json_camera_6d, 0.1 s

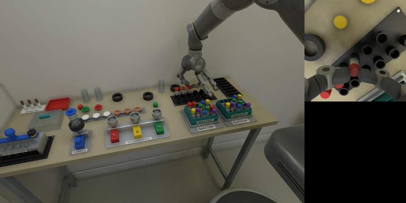R 201 -81 877, 4 78 63, 83 32 -45, 10, tips 0 -19 158, 30 122 159, 0 14 160, -30 118 163. Base. Camera 554, -4 -78 -62
{"arm": {"position": [0.201, -0.081, 0.877], "rotation": [0.552, -0.537, 0.638, 0.833, 0.323, -0.449], "gripper": 0.010, "thumb": [0.000, -0.019, 0.158], "index": [0.030, 0.122, 0.159], "middle": [0.000, 0.014, 0.160], "ring": [-0.030, 0.118, 0.163]}, "base": [0.000, 0.000, 0.000]}

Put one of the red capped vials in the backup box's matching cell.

{"arm": {"position": [0.201, -0.094, 0.866], "rotation": [0.552, -0.537, 0.638, 0.833, 0.323, -0.449], "gripper": 0.000, "thumb": [0.000, -0.016, 0.157], "index": [0.030, 0.114, 0.165], "middle": [0.000, 0.009, 0.158], "ring": [-0.030, 0.114, 0.166]}, "base": [0.000, 0.000, 0.000]}
